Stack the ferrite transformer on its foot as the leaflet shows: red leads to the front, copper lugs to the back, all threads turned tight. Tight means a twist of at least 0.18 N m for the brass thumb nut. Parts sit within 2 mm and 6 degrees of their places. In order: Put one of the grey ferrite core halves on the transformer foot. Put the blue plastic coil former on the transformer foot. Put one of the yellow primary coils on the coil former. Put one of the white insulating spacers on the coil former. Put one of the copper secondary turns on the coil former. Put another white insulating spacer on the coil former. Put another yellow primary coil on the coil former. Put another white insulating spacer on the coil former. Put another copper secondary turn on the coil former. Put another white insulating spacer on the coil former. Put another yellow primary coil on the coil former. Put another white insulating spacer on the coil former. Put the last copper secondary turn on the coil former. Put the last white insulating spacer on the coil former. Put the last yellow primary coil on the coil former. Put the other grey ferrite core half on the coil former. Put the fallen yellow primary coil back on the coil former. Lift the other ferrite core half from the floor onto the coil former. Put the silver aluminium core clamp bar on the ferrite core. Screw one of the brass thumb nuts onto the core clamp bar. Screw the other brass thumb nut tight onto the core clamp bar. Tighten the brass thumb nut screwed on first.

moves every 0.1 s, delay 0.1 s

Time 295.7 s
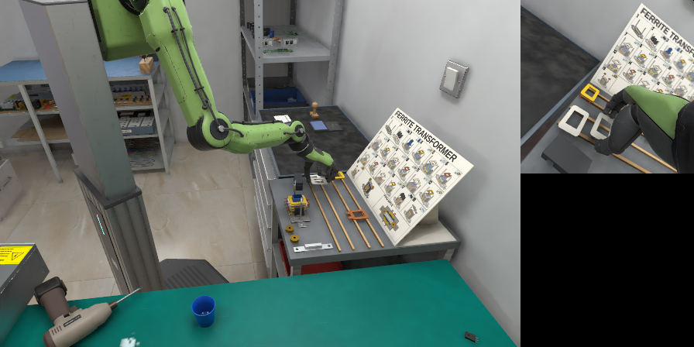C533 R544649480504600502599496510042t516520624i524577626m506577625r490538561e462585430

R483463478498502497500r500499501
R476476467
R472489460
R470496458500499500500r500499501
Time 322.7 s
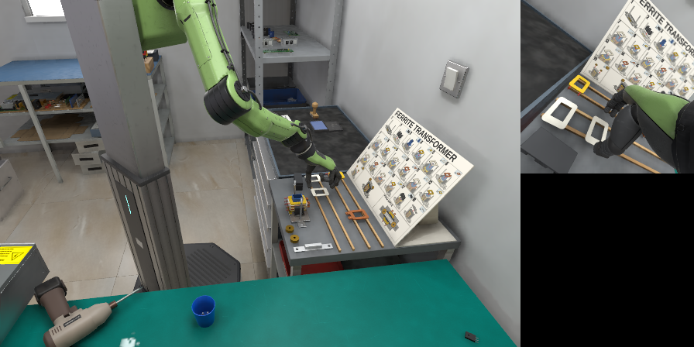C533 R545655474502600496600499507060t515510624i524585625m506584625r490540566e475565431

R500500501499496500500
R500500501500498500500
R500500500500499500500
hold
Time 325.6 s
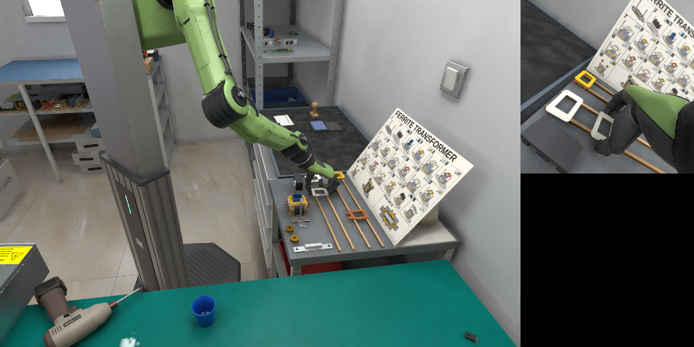C533 R545662474502600501599498510052t515513624i524580625m506580625r490539561e473569434

hold
hold
hold
hold
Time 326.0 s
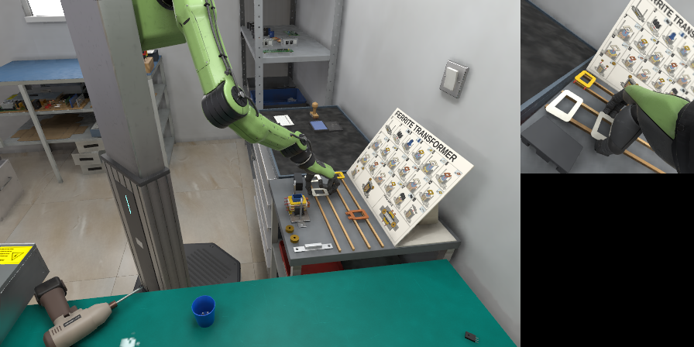C533 R545662474502600501599498510052t515513624i524580626m506580625r490538562e473569434

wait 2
R499492501
R498483502500499500500
R494473504499496499500
R490467507499493500500
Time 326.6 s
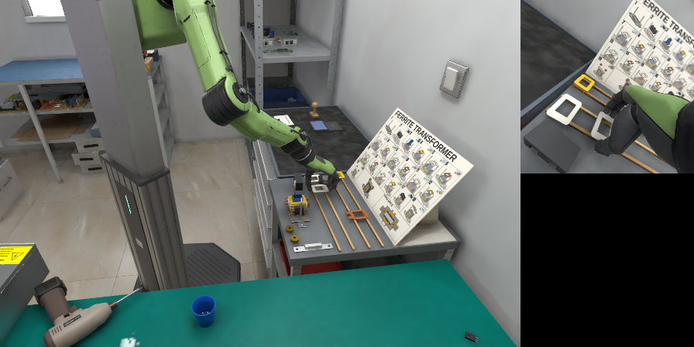C533 R544655475502600500599498513052t515513624i524580626m506580625r490538562e475564430

R487464510499491500500
R486464510499491501500
R488471508499493501500
R491480506500495502500
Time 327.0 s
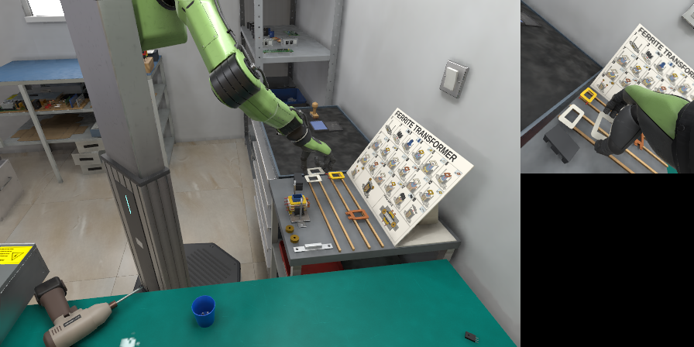C533 R539641478502600499597498524052t515513624i524580626m506580625r490538562e481552423

R495490503
hold
hold
hold
B500500495
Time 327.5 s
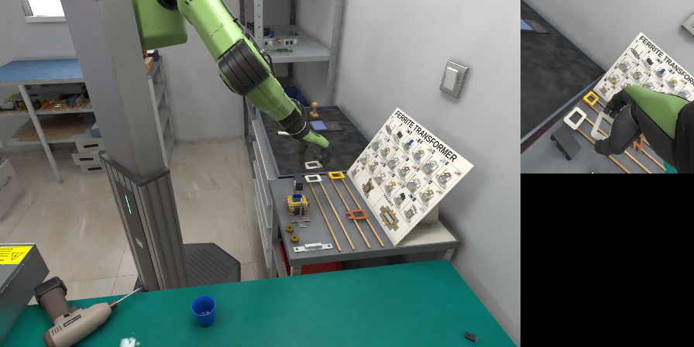C533 R538638480501600499596499527052t515513624i524580626m506580625r490538562e486544421

B500500482
B500500464
B500500449
R499499498 B500500440
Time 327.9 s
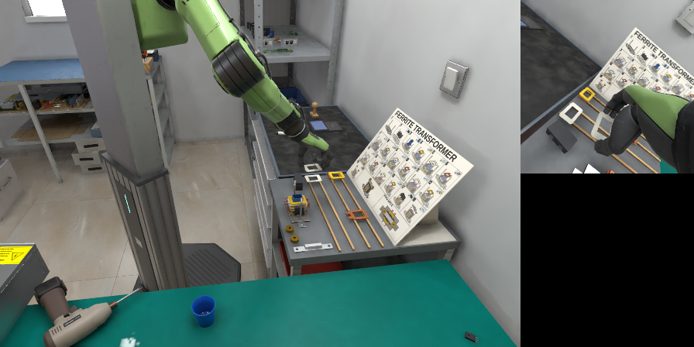C533 R535638470501600499598500520052t515513624i524580626m506580625r490538562e477544414

B500500440
R500500500 B500500447
B500500461
B500500479
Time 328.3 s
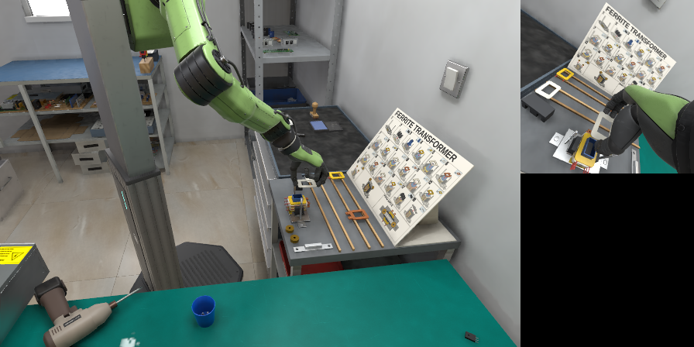C533 R527638448500600499600500503052t515513624i524580626m506580625r490538562e462544404

R501500502
hold
hold
hold
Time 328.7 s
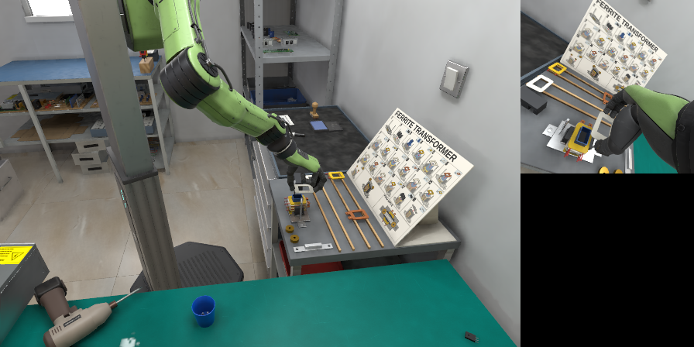C533 R526638446501600499600500501052t515513624i524580626m506580625r490538562e461544403

hold
R497504503500498500500
R495509507500497500500
R494513510500494499500
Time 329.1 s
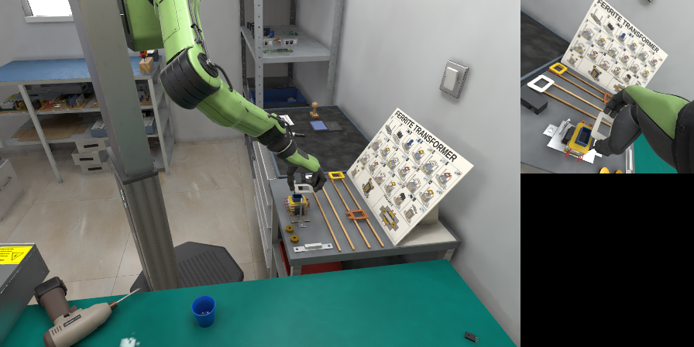C533 R526639447501600499600499503052t515513624i524580626m506580625r490538562e459547404

R493516511500492499500
R494515509500494499500
R496511505500497499500
R499506502
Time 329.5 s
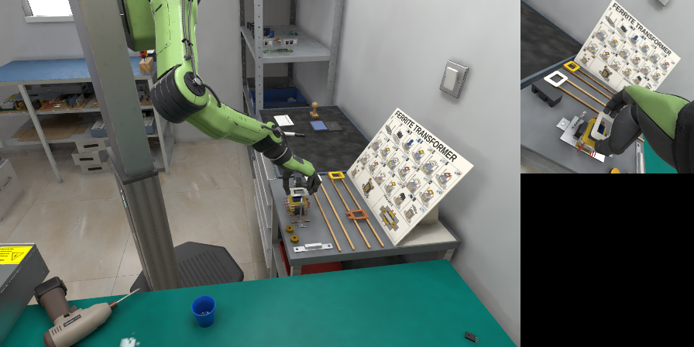C533 R523645451502600499599498511052t515513624i524580626m506580625r490538562e452556408

R499504501500499500500
hold
hold
hold
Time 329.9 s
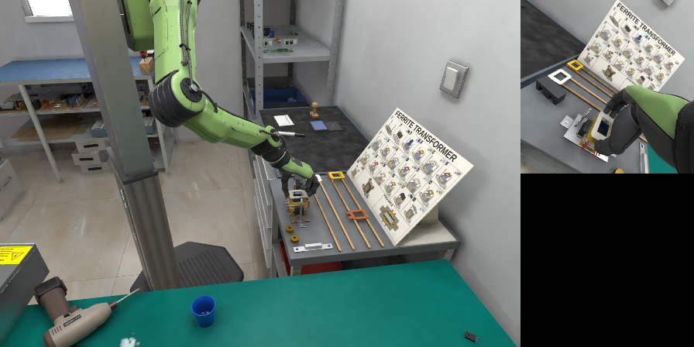C533 R523647451502600499599498513052t515513624i524580626m506580625r490538562e451557409

R500502500501500500500
R499504499502501500500
R499503499
hold
R500501500
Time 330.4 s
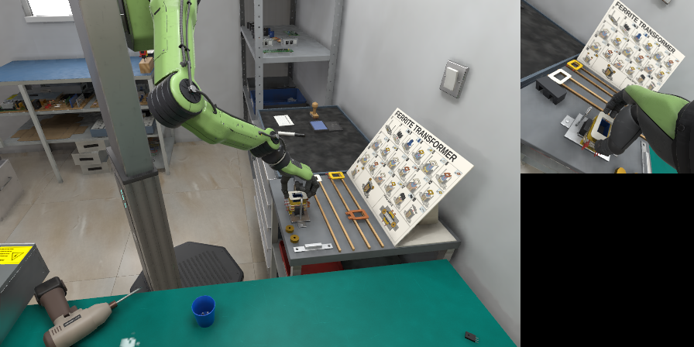C533 R523648451502600501599498512052t515513624i524580626m506580625r490538562e451557409

R500502500
R500504500
R500506500
R500508501
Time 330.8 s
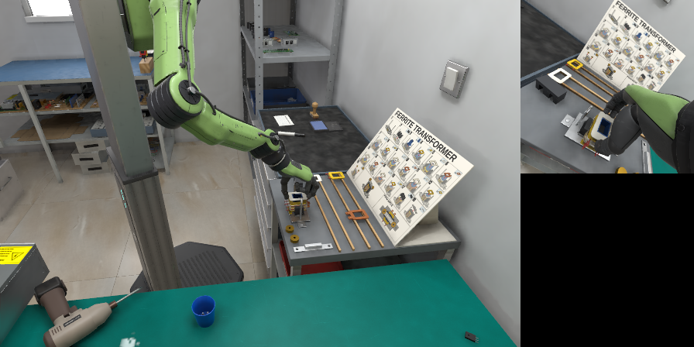C533 R523649451502600501599498512052t515513624i524580626m506580625r490538562e450559410

R500508501
R500505500
R500502500500500500500
Rm500497500r500499501
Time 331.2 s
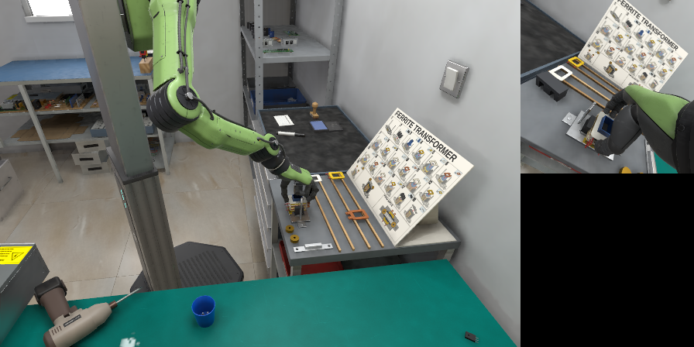C533 R523652451503600501599497512052t515513624i524580626m506580625r490538562e449561412

hold
Rt500507500i500497500m500498500
Rt500502500i500499500m500499500r500501499
Rt500499500i500501500m500501500
Rt500498500i500502500m500502500
Rt500497500i500504500m500504500
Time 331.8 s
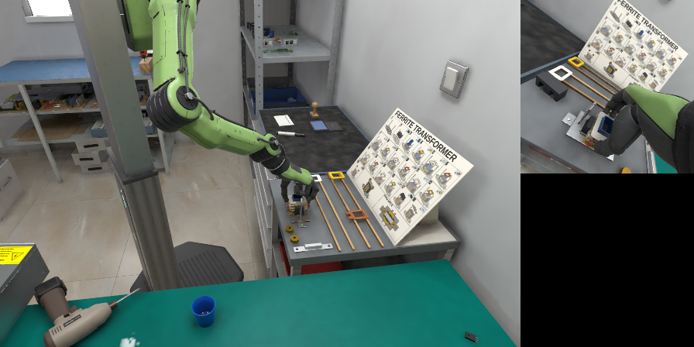C533 R523652451503600501599497512055t515511624i524581626m506581625r490538561e449561412

Rt500496500i500505500m500505500
Rm500505500r500501502
Rm500505500r500501503
R500498500r500501504
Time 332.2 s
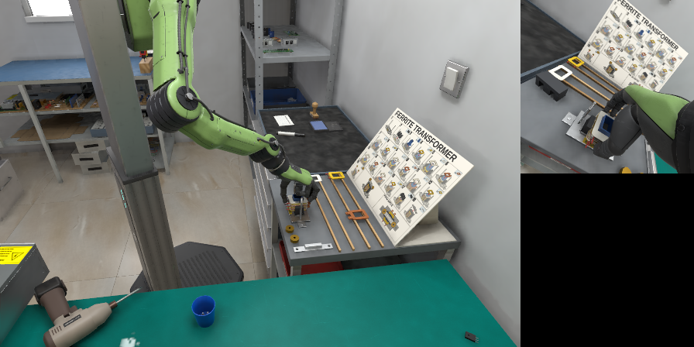C533 R523652451503600501599497512064t515508624i524586626m506586625r490539563e449562412

R501491500500501500500
R503483499499504501500m500499500
R512480496497511501500r500501501
R520480493496517500500
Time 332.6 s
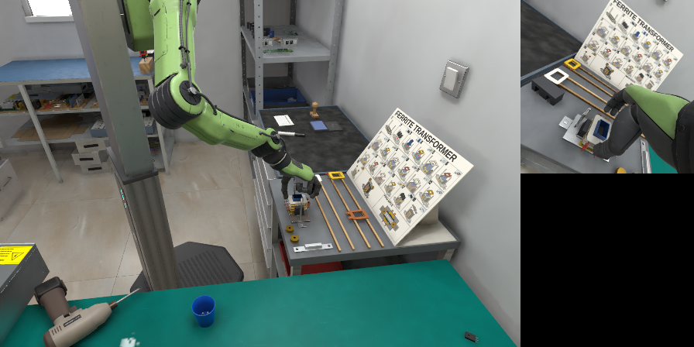C533 R524647450502600500600498507065t515507624i524586626m506587625r490540566e451558410

R524482492495522499500
R526485492495525498500
R525488492496526498500
R524489492496525498500
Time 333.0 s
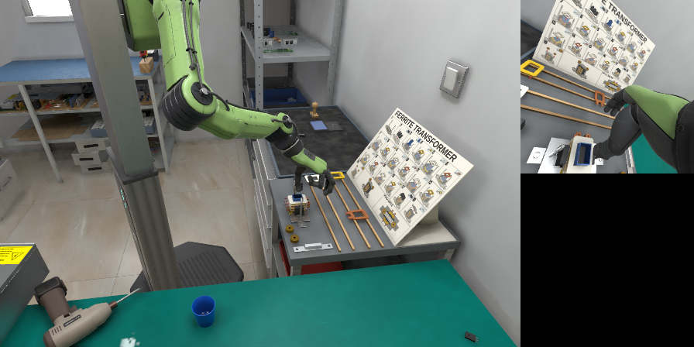C533 R535640446502600492595495469064t515507624i524586626m506587625r490540566e458562414

R524489491497525499500
R523489491498526499500
R522489491498526499500
R522489491499526499500
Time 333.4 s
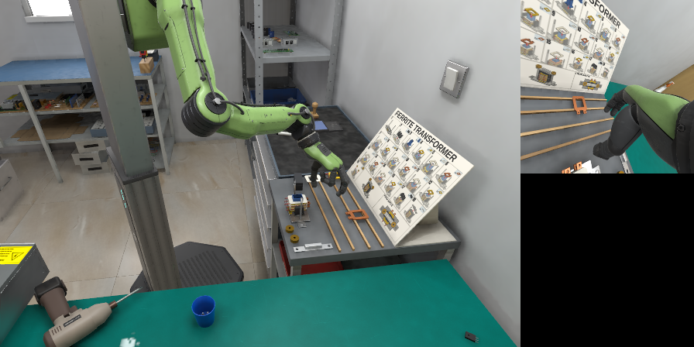C533 R545636442500599488576493435064t515507624i524586626m506587625r490540566e466570424

R523488491499526500500
R523488491499526501500
R524488490500525501500
R525488488500525501500
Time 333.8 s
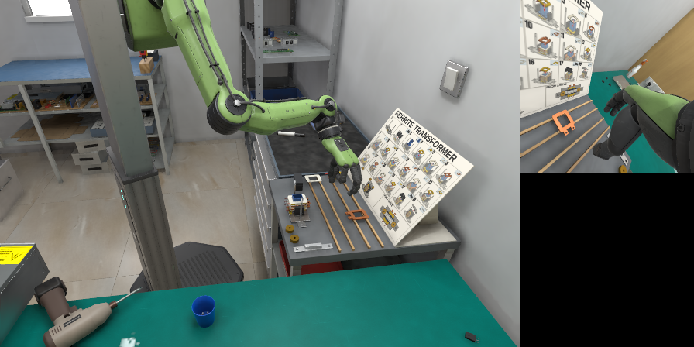C533 R555631439495599489545493411064t515507624i524586626m506587625r490540566e479573436

R527487487501524502500
R528486488502522503500
R523488490503516502500
R515491492502510501500
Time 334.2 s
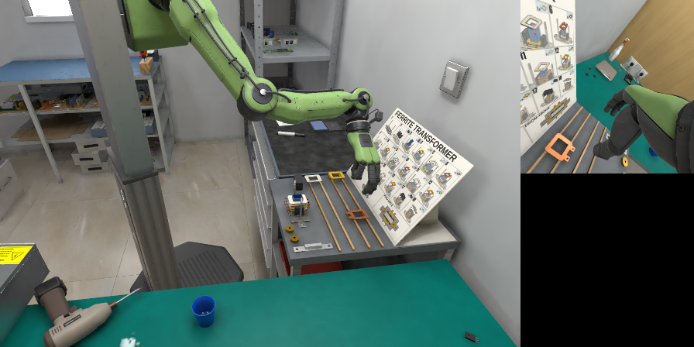C533 R566626435488599495517497402064t515507624i524586626m506587625r490540566e492570445

R507495495501505500500
hold
R499499499
hold
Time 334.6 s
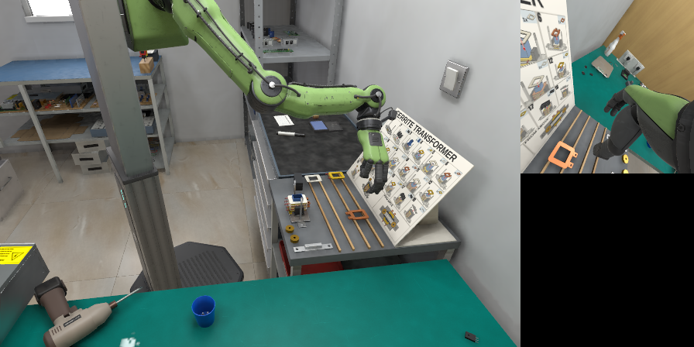C533 R568625433488599497511498401064t515507624i524586626m506587625r490540566e498567449

hold
hold
B500500503
B500500510
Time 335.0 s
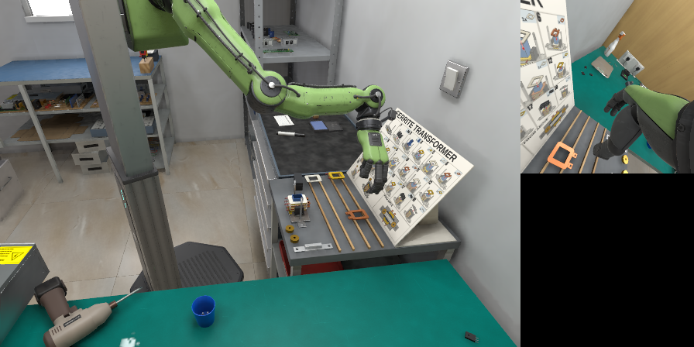C533 R569625433488599497511498401064t515507624i524586626m506587625r490540566e498567449

B500500516
B500500513
hold
hold
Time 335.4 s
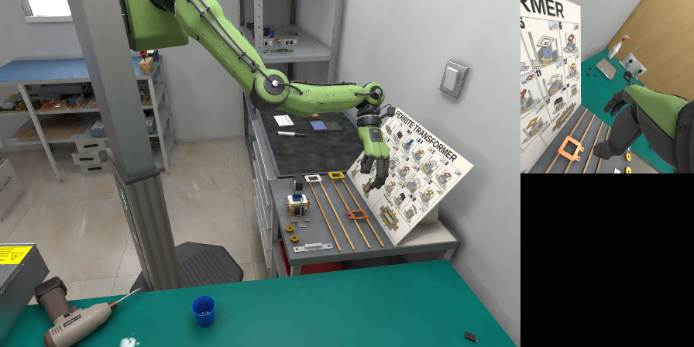C533 R571625439488599496514498401064t515507624i524586626m506587625r490540566e500567452

hold
B500500500
R500505501e500505500
R500512501e500512500
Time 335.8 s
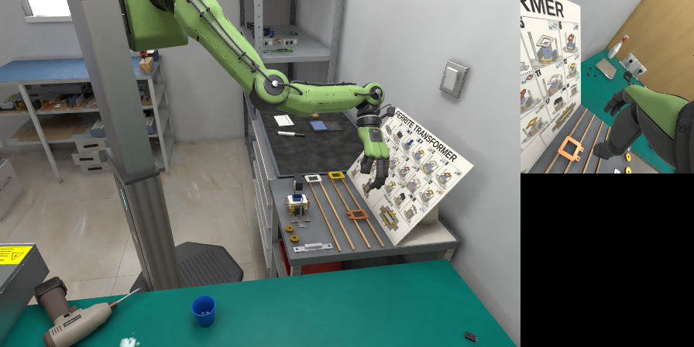C533 R571625439488599496514498401064t515507624i524586626m506587625r490540566e500568452

R500519501e500518500
R500524500e500521501
R500526500e500522501
R500524500e500522501
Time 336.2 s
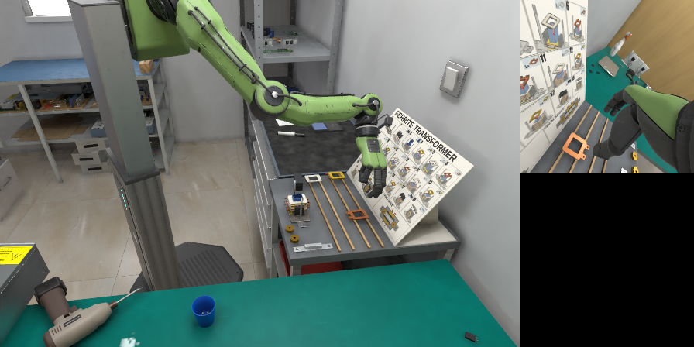C533 R571635439488599497514498401064t515507624i524586626m506587625r490540566e500576452

R500522501e500522500
R500522501e500522500
R500522500e500522500
R500522500e500522500
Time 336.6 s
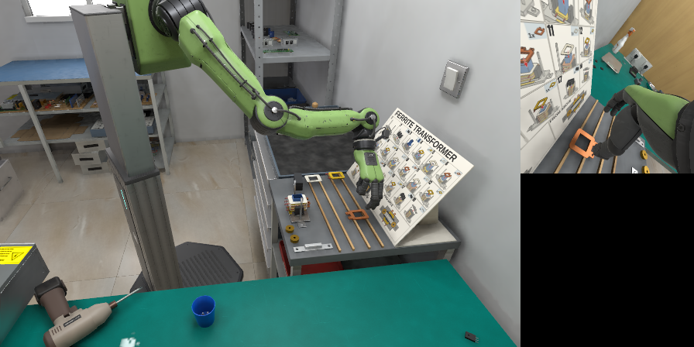C533 R571645439488599497514498401064t515507624i524586626m506587625r490540566e500586452

R500523500e500522500
R500521500e500522500
R500516500e501520499
R500508500e500512499
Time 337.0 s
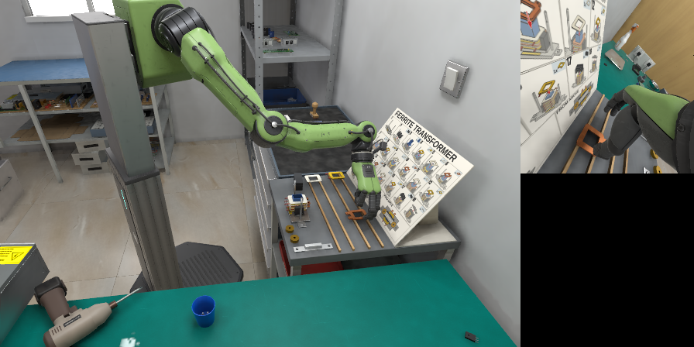C533 R571654439488599496514498401064t515507624i524586626m506587625r490540566e500596452

hold
R500499500
hold
hold
